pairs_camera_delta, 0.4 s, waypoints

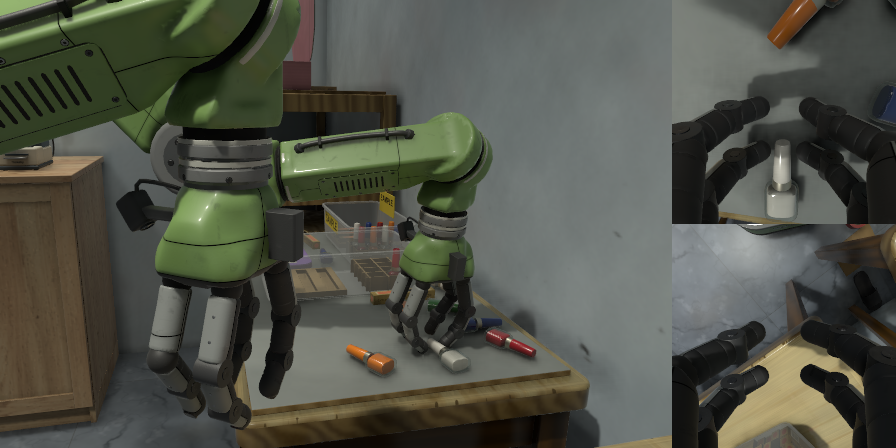R -74 117 374, -2 97 24, 38 -21 90, 24, tips 18 -20 147, 18 20 147, -18 20 146, -18 -20 146. L 124 150 712, -6 94 34, 92 -8 39, 20, tips 18 18 147, 18 -18 147, -18 -18 147, -18 17 147. Base. Camera 337, 1 -97 -23

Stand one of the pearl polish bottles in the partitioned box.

R: position x=+0 y=+0 z=+0 grip=+1 thumb thumb_x=+0 thumb_y=+0 thumb_z=+0 index index_x=+0 index_y=+0 index_z=+0 middle middle_x=+0 middle_y=+0 middle_z=+0 ring ring_x=+0 ring_y=+0 ring_z=+0 | L: position x=-1 y=+1 z=+0 rotation rx=+0.0 ry=+0.5 rz=+0.1 grip=-8 thumb thumb_x=+0 thumb_y=-5 thumb_z=+0 index index_x=+0 index_y=+5 index_z=+0 middle middle_x=+0 middle_y=+5 middle_z=+0 ring ring_x=+0 ring_y=-5 ring_z=+0 | base forward=+0 left=+0 turn_left=+0.0
